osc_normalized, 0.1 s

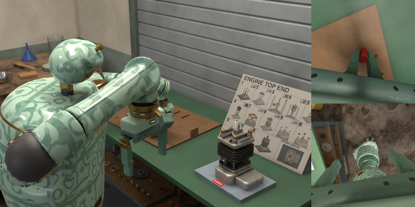R 399 -231 346, 0 0 -100, -44 -90 0, 110. L 245 514 47, 1 0 -100, -93 -37 -1, 18. Base. Camera 647 -1036 833, -24 89 -38, 97 25 -3

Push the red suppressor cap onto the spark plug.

[-0.002, 0.000, 0.001, 0.000, 0.000, 0.000, -1.00, 0.095, -0.041, 0.088, -0.005, 0.001, -0.045, 0.77, 0.000, 0.000, 0.000]
